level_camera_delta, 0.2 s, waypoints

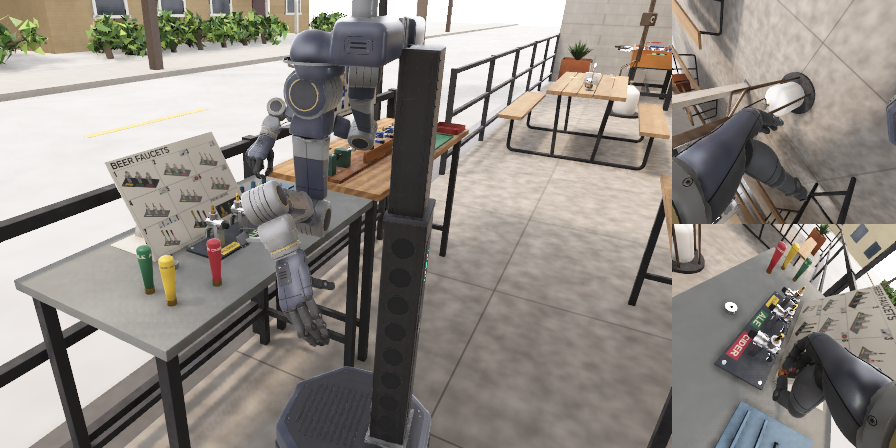R -230 554 1566, 1 100 2, -49 3 -87, 3, tips 18 33 106, 18 59 108, 7 44 64, -10 42 58, -21 41 52. L -12 544 778, 68 69 23, 21 -49 84, 96, tips 15 12 123, 21 -106 124, 4 -106 125, -13 -107 122, -28 -104 102. Base. Camera 682, 1 42 91, 100 -3 0

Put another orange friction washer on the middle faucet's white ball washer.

R491492461500500500497t500501499i501496499m500500500r499500501l500500501 L500500500 B500500500
